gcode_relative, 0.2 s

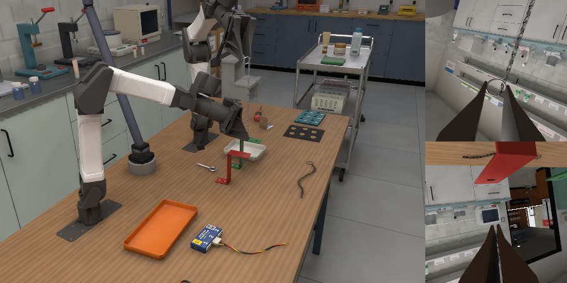R 368 79 181, 76 50 -42, -57 82 -4, 4. L 357 83 427, 76 -54 -35, 54 83 -13, 23. Camera 826 -875 677, -47 77 -43, 86 51 -1

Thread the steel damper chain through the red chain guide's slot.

T2 G91 G1 X0.0 Y0.0 Z0.0 A0.0 B0.0 C0.0 S13.5
